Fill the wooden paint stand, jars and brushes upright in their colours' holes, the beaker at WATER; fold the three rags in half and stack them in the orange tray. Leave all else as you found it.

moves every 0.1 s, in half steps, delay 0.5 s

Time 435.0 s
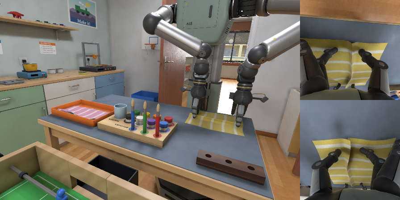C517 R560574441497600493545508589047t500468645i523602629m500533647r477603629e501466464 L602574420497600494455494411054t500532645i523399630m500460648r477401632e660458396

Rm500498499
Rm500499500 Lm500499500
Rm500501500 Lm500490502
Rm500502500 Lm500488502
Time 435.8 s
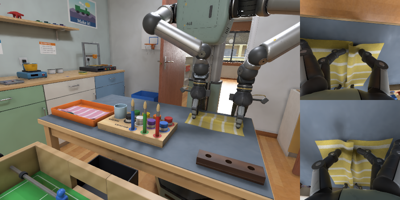C517 R559575439496600492545509589039t500468645i523602629m500525646r477603629e500466464 L601575417496600493455492411033t500532645i523399630m500481645r477401632e660458396

Rm500506501 Lm500489502
Lm500489502
Rm500506502 L501500504m500489502
R498500500m500506502 L500500502m500489502
R497500496m500507502 L498500500m500489502
R497502495 L498502498m500489502
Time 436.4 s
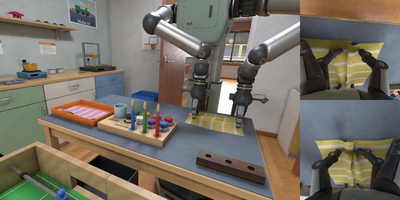C517 R559575439496600492545509589041t500468645i523602629m500527646r477603629e500466464 L601575417496600492455491411040t500532645i523399630m500474646r477401632e660458396

R495502495m500506501 L497502496
R495502495 L497502495
R494504493 L497502495m500492501
R494504493m500502501 L497504495
R494504493m500500501 L497504495m500495501
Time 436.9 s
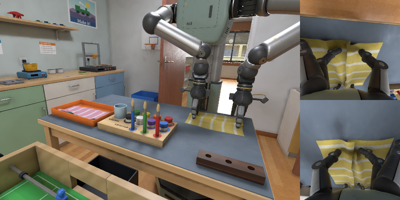C517 R559574439496600493545508589044t500468645i523602629m500530647r477603629e500466464 L601574417496600492455491411044t500532645i523399630m500471646r477401632e660458396

R494504493m500498501 L497504495m500497501
Rm500496501 Lm500500501
R495504495m500494500 Lm500502501
Rm500492500 L498504498m500503501
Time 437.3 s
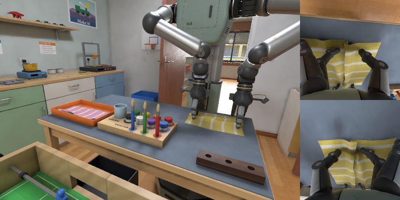C517 R558574438496600493545508589049t500468645i523602629m500535647r477603629e500465464 L600574416496600493455492411049t500532645i523399630m500466647r477401632e659457396

Rm500490500 Lm500505501
Rm500488499 Lm500506501
Rm500487499 Lm500507501
Rm500487499 Lm500508501
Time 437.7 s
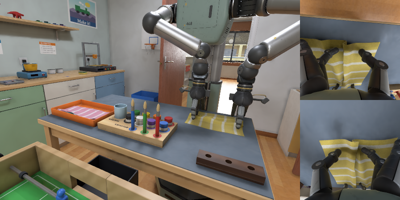C517 R558574437497600493545507589052t500468645i523602629m500537647r477603629e500465464 L600574415496600493455492411051t500532645i523399630m500463647r477401632e659457395

Rm500487499 Lm500509500
Rm500489499 Lm500510500
R498504498m500491498 Lm500511499
Lm500512499
Rm500496499 Lm500512499
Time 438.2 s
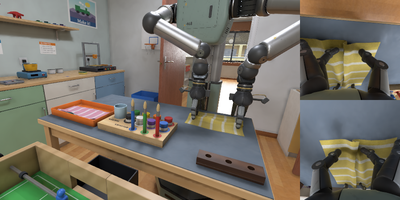C517 R558574437497600493545507589049t500468645i523602629m500535647r477603629e500465464 L600574415497600493455493411050t500532645i523399630m500464647r477401632e659457395

Rm500499500 Lm500513499
Rm500501500 Lm500514498
Rm500502501 Lm500514498
Rm500503501 Lm500511498
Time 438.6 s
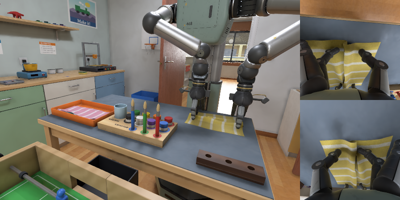C517 R558574436496600493545508589041t500468645i523602629m500526646r477603629e500465464 L600574415497600494455493411049t500532645i523399630m500465648r477401632e659457395

Rm500503501
Rm500504501 L500500502m500503499
Rm500505501 Lm500501500
Rm500506501 Lm500498501
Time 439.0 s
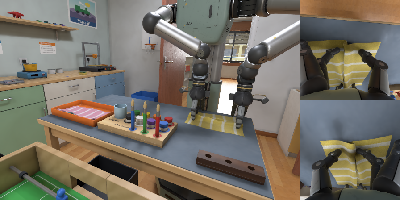C517 R557575436496600492545509589038t500468645i523602629m500524645r477603629e500465463 L600574415497600493455493411045t500532645i523399630m500469647r477401632e659457395

Rm500506501 Lm500496501
Rm500507502 Lm500494501
Lm500493501
Rm500508502 Lm500492501
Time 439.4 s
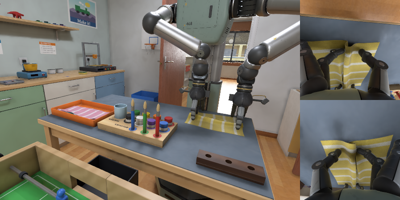C517 R557575436496600492545509589040t500468645i523602629m500526646r477603629e500465463 L599575414496600493455492411035t500532645i523399630m500479645r477401632e659458395

Rm500508502 Lm500491501
Rm500509502 Lm500491502
Rm500510502 Lm500491502
Lm500491502
Rm500511502 Lm500490502
L501500504m500490502
R501500506m500512502 Lm500489502
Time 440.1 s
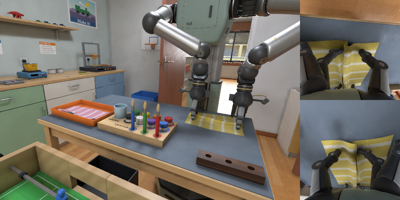C517 R557574436496600492545509589041t500468645i523602629m500527646r477603629e500465463 L599575414496600492455491411040t500532645i523399630m500474645r477401632e659458395

L501500504
Lm500489502
Rm500510501
Rm500510501 Lm500489501
Rm500510501
hold
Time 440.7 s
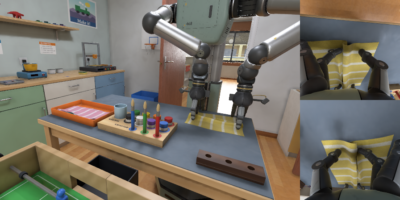C517 R557574436496600492545509589043t500468645i523602629m500529646r477603629e500465463 L599575414496600492455491411042t500532645i523399630m500472646r477401632e659458395

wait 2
R501500506502500500500m500508501 L501498506502500500500
R501498506504500497500 L501496506504500499500
R501494506507500496500 L501492504507500496500m500494501
R501490504513500493500m500503501 L498490502513500493500m500499501
R498490500517500492500m500497500 L498490500517500492500m500506500
R495492497518500490500m500493499 L495492497518500490500m500508499
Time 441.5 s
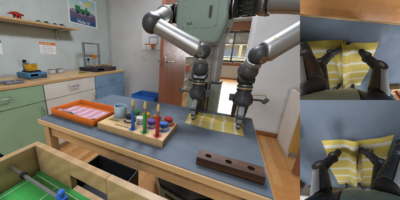C517 R557574436496600492545509589046t500468645i523602629m500531647r477603629e500465463 L599574414496600492455491411045t500532645i523399630m500469646r477401632e659457395

R497494496520500490500m500493499 L495494495520500490500m500507499
R497494495520500490500m500495499 L495494495520500490500
R497494495520498490500 L497494495520500490500
R495494497520500490500 L497494495520500490500
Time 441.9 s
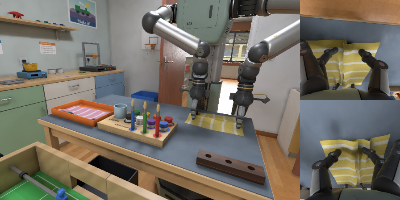C517 R558573436499600498545502589053t500468645i523602629m500538648r477603629e499465464 L600573415499600499455498411053t500532645i523399630m500461648r477401632e658457395

R498498498518500490500 L497496496518500490500
R498500498515500493500 L497498496514500491500
R498502498507500496500 L498502498509500494500
R496502499 L498504498
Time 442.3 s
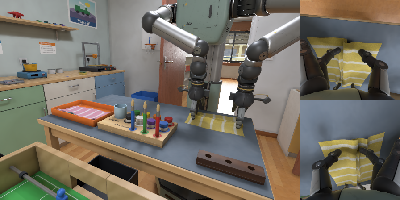C517 R557572435506599513545486588046t500468645i523602629m500531647r477603629e500465463 L599572414506599513455514412045t500532645i523399630m500469647r477401632e653456392

R498504500500500500500 L498504500
R498504500 L498502500
L500502500
R500502502
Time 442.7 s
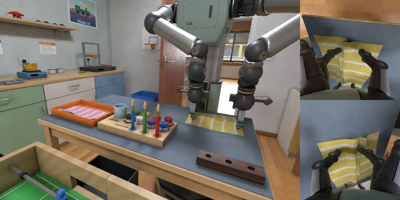C517 R557571434513595527543470585045t500468645i523602629m500530646r477603629e503465463 L599571413513596526457529415045t500532645i523399630m500469647r477401632e647456390

L500500502
Rt500499500 Lt500501500
hold
hold
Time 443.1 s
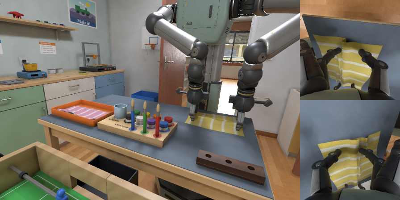C517 R556572434514595528543469585044t500468645i523602629m500530646r477603629e504466462 L598572412514595528457531415045t500532645i523399630m500469647r477401632e645457390

R498500502 L500500502
R498500500t500498500 L498500500
R497500496 Lt500502500
R494500493 L498500498
R494500493t500497501 L497500495
R494500493t500496501 L494498493
R494500491 L495498495t500504501
R492500491t500495501 L495500495
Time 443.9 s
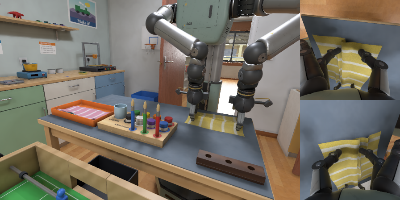C517 R556572433514595527543469585043t500470645i523602629m500530646r477603629e504466462 L598573412514595528457531415044t500531645i523399630m500469647r477401632e645457390

R492500491 L497500495
R492500491t500494501 L494498493t500504501
R494500491 L494500493
R494500491 L495500495
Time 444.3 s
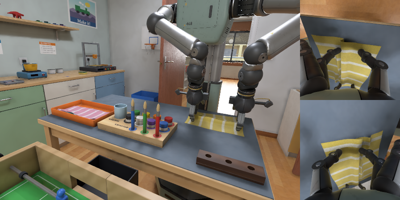C517 R555572432514595528543469585042t500470644i523602629m500530646r477603629e506466462 L598573411514595528457531415043t500530644i523399630m500469647r477401632e645457390

R494500491t500493501 L497500495t500505501
R492500491 L497500495
R492500493t500493502 L497500495
R492502493 L497500496
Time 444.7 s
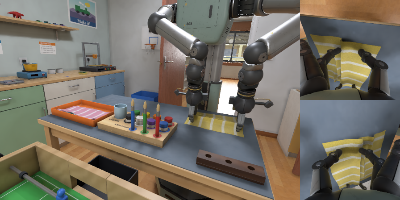C517 R554572429514595528543469585042t500470644i523602629m500530646r477603629e507465462 L597573409514595528457531415044t500531645i523399630m500469647r477401632e644457390

R495502495 L497500496t500506501
R495502497
Rt500492501
Rt500491501
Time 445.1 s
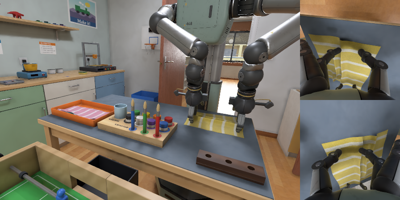C517 R553572427514595527543469585044t500469644i523602629m500530646r477603629e509465461 L596573408514595528457531415043t500530645i523399630m500469647r477401632e643457390

Lt500507501
Rt500490501
hold
Rt500490501 L498500500
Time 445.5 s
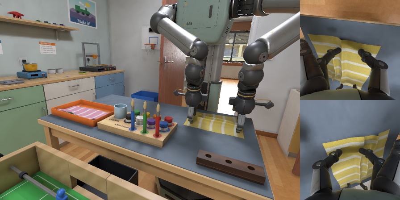C517 R553572426514595527543469585042t500470645i523602629m500530646r477603629e510465461 L596573407514595528457531415044t500531645i523399630m500469647r477401632e642457389

R496502499t500490501
R495502495t500490501 L498500498
R492502491 L497500496
R492502491t500490501 L497500495t500507501
R492502491 L497500495
R492502491t500490502 L495500495
R492502491 L495500495t500507500
R490502492 L496500493
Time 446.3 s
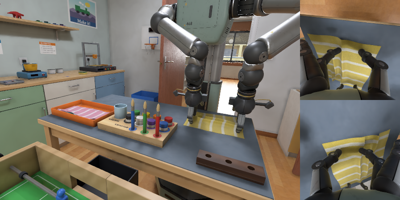C517 R552572425514595527543469585044t500469645i523602629m500530646r477603629e510465461 L596573407514595528457531415044t500531645i523399630m500469647r477401632e642457389

R490504492 L496502493
R490504492 L497502495
R492504491t500489501 L497500496t500505501
R494504493e523520503
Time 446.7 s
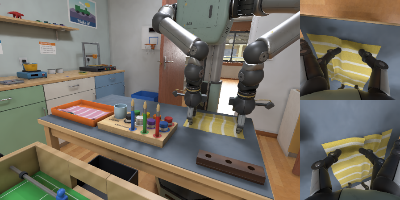C517 R551572423514595527543469585044t500468645i523602629m500530646r477603629e512465460 L595573405514595528457531415045t500532645i523399630m500469647r477401632e642457389

R493504497e520532506
L498500500
hold
hold
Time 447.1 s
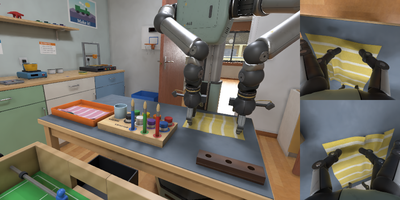C517 R550572421514595527543469585043t500469645i523602629m500530646r477603629e514465460 L594573404514595528457531415045t500532644i523399630m500469647r477401632e641457389

R495502503500500502500 Lt500504502
R494502501e517510503
R494502499
R494502499
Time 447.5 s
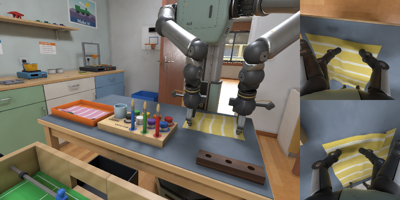C517 R550572420514595527543469585043t500469645i523602629m500530646r477603629e516469461 L594573404514595528457531415046t500533644i523399630m500469647r477401632e641457389

R492502500500500500500
R492502500
hold
Rt500491501
R495502503
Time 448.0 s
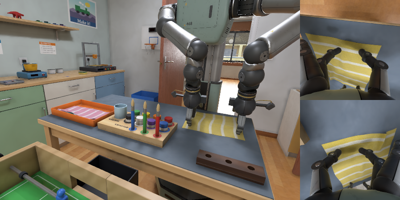C517 R549572419514595527543470585045t500468645i523602629m500530646r477603629e517469461 L594573403514595528457531415045t500532645i523399630m500469647r477401632e641457389

Lt500504500
Rt500492501
hold
hold
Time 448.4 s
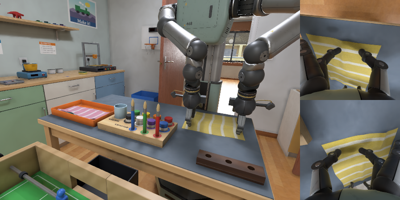C517 R549572418514595527543469585045t500468645i523602629m500530646r477603629e518469461 L594573403514595527457531415045t500532645i523399630m500469647r477401632e641457389

R495498505e494492499 L500498502
R495494505e489488498 L500494502e496494501
R497488505t500494501e489486498 L499488504e498490500
R502484508t500497501e486486501 L502484508500500500500e502490502
R508484521496500501500t500503500e468490503 L508486517496500503500t500498500
R514490530494500501500t500506499 L511490524495500503500t500497500
R516496536492500502500t500506499 L513494532495500503500
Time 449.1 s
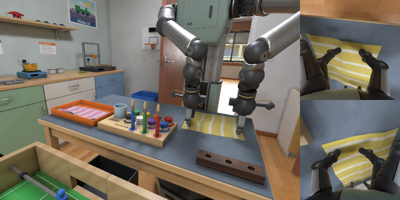C517 R548572418514595527543470585047t500466645i523602629m500530646r477603629e517469461 L594573403514595528457531415046t500533645i523399630m500469647r477401632e641457389

R516498536493500504500 L513498534495500503500
R516498536493502504500 L515500534493500504500
R518500535495500503500 L515502534493500504500
R516500536494500501500 L515502534493500504500
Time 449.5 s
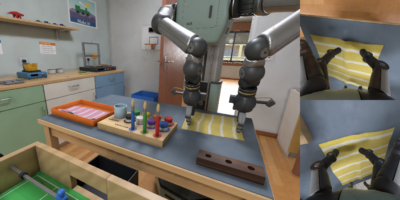C517 R549569420513596525543471586050t500463646i523602629m500530646r477603629e511466461 L595570405513596526457529415048t500534645i523399630m500470647r477401632e643455389

R518500535494500501500 L515500534495500503500
R515500534495500503500 L515500534495500503500
R515500534495500503500 L512500530495500503500
R512500528495500503500 L512500526494500501500
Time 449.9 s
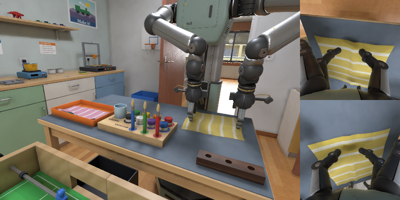C517 R553569427511597520544477587045t500467645i523602629m500530646r477603629e503467463 L598570412510597522456524413046t500533645i523399630m500470647r477401632e648455390

R509500523496500501500 L508500521494500501500
R505500515496500501500 L505500515
R504498511 L502500510
L501498506
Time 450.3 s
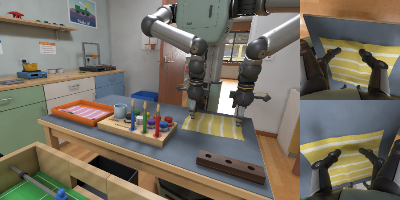C517 R556570434508598516544482588045t500468645i523602629m500530646r477603629e499468465 L601570418508598517456519412046t500532645i523399630m500470647r477401632e653455392

hold
hold
hold
hold
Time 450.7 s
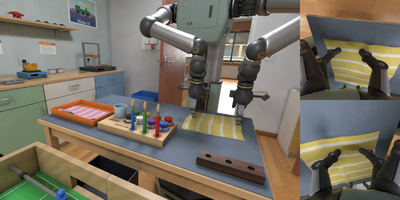C517 R558570438507599513544485588045t500468645i523602629m500530646r477603629e497469466 L603571422507599514455516412046t500532645i523399630m500470647r477401632e655456393

hold
L498500500
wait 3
R499502504
R499504506 L499502504
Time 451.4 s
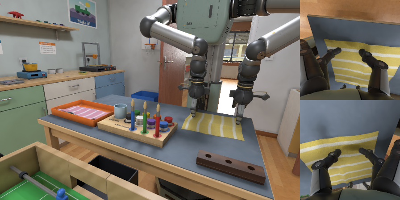C517 R558570438507599513544485588045t500468645i523602629m500530646r477603629e497469466 L603571422507599514455516412046t500532645i523399630m500470647r477401632e656456394

R498506509 L495504505
R498506511 L493506506
R498508511 L493506506
R498508509 L495506507
R497508507 L497506505
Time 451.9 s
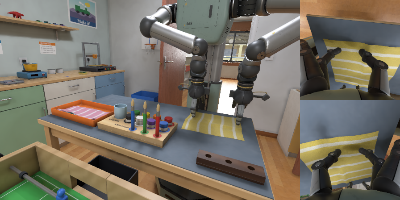C517 R558570438507599513544485588045t500468645i523602629m500530646r477603629e497469466 L603571422507599514455516412046t500532645i523399630m500470647r477401632e655456393

R499508504 L498506502
R498506502 L498504502
R500504502 L500504502
L501504504
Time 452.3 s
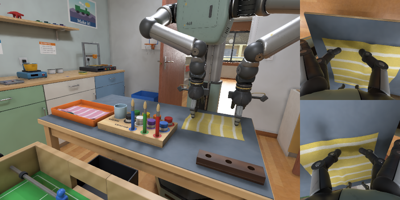C517 R558572440507599513544485588045t500468645i523602629m500530646r477603629e496471467 L602572422507599515455516412046t500532645i523399630m500470647r477401632e654457393

R501504504 L501504504500500500500
hold
hold
L501504506
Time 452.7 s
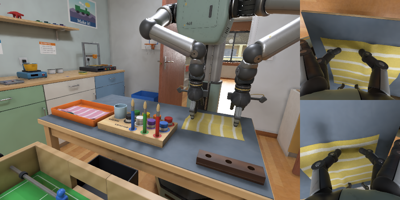C517 R558574440507599513544485588045t500468645i523602629m500530646r477603629e496472467 L601574423507599514455516412045t500532645i523399630m500470647r477401632e653458393

R502502508 L502502508t500501500
R504502509t500500501 L504502511
R504502511 L505504513
R505504515 L505504515
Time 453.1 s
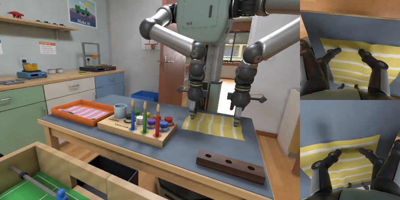C517 R558574440507599512545486588044t500469645i523602629m500530646r477603629e496472467 L601574422507599513456515412044t500531645i523399630m500470647r477401632e653458393

R508504517 L505504515t500498500
R508504517t500503500 L508504517
R507504515t500504500 L508504519t500495500
R508504517t500505499 L508504519t500494500
R508504519t500506499 L508504519t500493500
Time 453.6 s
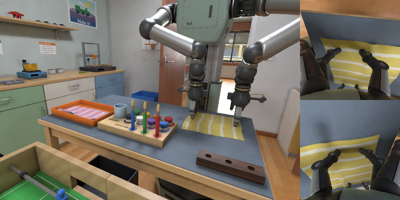C517 R558574441507599512545486588046t500467645i523602629m500530646r477603629e496472468 L602574423506599513456514412047t500534645i523399630m500470647r477401632e653458393

R508504517 L510504518t500492500
R507502515t500506499 L510504518t500491500
R505502513 L510504516t500491499
R504502511t500506500 Lt500491499
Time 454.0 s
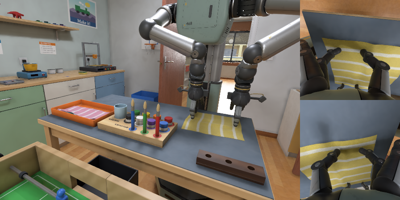C517 R558574442506599512545487588048t500465646i523602629m500530646r477603629e496472468 L602574424506599512456514411049t500536645i523399630m500470647r477401632e654459394

Lt500491499
Rt500504500
Rt500503500
hold
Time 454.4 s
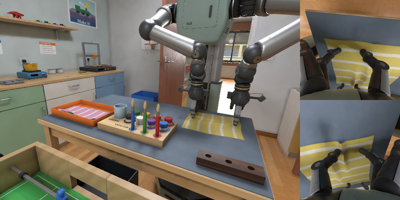C517 R560574444507599512545486589045t500467645i523602629m500530646r477603629e496473468 L603574426506599512456514411048t500535645i523399630m500470647r477401632e655459394

Lt500496499
Rt500502500
hold
L504502507t500498500
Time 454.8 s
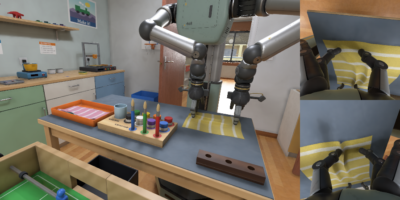C517 R560574445507599512545486588043t500470645i523602629m500530646r477603629e496473468 L603574427506599513456514412043t500530645i523399630m500470647r477400632e655459394

Lt500499500
Rt500501499 Lt500500499
Lt500501500
R501502504
R500502502t500501500 L501502504
R498502498 L500502500t500501501
R497500495 L497502496
R494500493t500499501 L497502495t500502501
R494500491 L496502493t500504501
R494500491t500496501 L494502491
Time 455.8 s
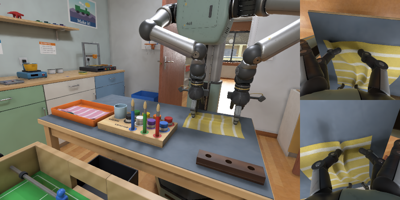C517 R560574445507599512544486588044t500469644i523602629m500530646r477603629e496473468 L604574427506599513456515412043t500530644i523399630m500470647r477400632e655459394

R494500491 L494502489t500507502
R494502491t500495501 L494500489t500508502
R496502493t500494501 L494500491t500510502
R497500495
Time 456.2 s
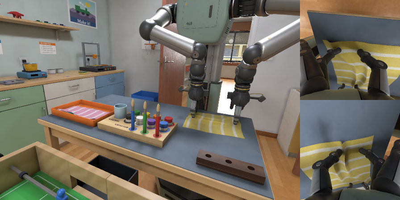C517 R559574444507599513544485588041t500472644i523602629m500530646r477603629e496473468 L603574427507599514455515412040t500527644i523399630m500470647r477400632e654459394

R497500496t500492501 L497502495t500511502
Rt500493501
R498502500t500493501 Lt500512502
hold
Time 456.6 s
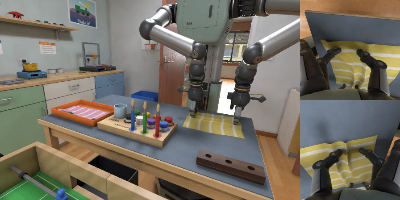C517 R558574442507599513544485588041t500472644i523602629m500530646r477603629e496472468 L603574425507599514455516412040t500527644i523399630m500470647r477400632e654459394

Lt500513501
Rt500493502
R498500500 L497500496t500513501
R498496500 L497498496
